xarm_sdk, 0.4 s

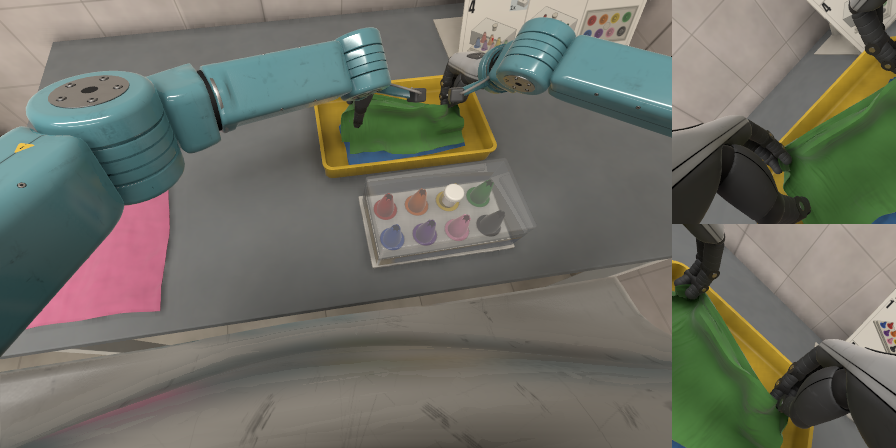R 548 -295 69, 5 0 -100, 100 -1 5, 0, tips 11 51 120, 22 51 124, 4 62 124. L 564 -116 67, 4 0 -100, -99 11 -4, 42, tips 15 -18 124, 21 -76 126, 4 -74 125. Base. Head -9 66. Camera 118 -9 545, 40 -6 -91, -15 -99 0
right.set_servo_cartesian([548.2, -294.8, 68.7, 177.4, -0.3, 89.2])
right.set_gripper_position(0)
right.move_thumb(11.0, 51.1, 119.9)
right.move_index(21.8, 51.2, 123.8)
right.move_middle(3.7, 62.5, 124.2)
left.set_servo_cartesian([564.0, -115.9, 67.2, -177.7, 0.2, -96.3])
left.set_gripper_position(369)
left.move_thumb(15.3, -18.3, 124.4)
left.move_index(20.6, -76.1, 125.7)
left.move_middle(4.1, -73.8, 125.1)
base.move(0.0, 0.0, 0.0)
head.move(-8.6, 65.8)

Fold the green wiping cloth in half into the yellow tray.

right.set_servo_cartesian([548.0, -295.5, 68.7, 177.4, -0.2, 89.2])
right.move_thumb(18.3, 70.1, 109.5)
right.move_index(19.7, 36.9, 116.8)
right.move_middle(4.6, 54.4, 121.0)
left.set_servo_cartesian([560.9, -117.4, 75.2, -178.2, 0.2, -96.3])
left.set_gripper_position(372)
left.move_thumb(15.6, -18.4, 124.2)
left.move_index(19.9, -77.8, 125.7)
left.move_middle(5.1, -73.8, 125.1)
base.move(0.0, -0.1, 0.0)
